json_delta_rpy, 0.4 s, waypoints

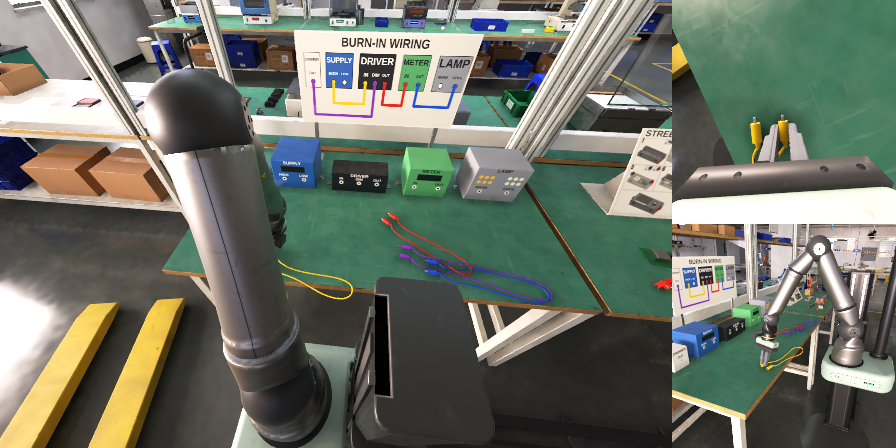R 201 -371 15, 23 -7 -97, -29 -96 0, 13. Base. Head -84 48. Camera -59 72 660, 7 -67 -74, -99 -10 0

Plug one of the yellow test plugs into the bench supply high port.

{"arm": {"position": {"x": 1.9, "y": -7.2, "z": 14.8}, "rotation": {"roll": -0.1, "pitch": 0.0, "yaw": -1.4}, "grip": 0.00}, "head": {"pan": 0.2, "tilt": 0.0}}
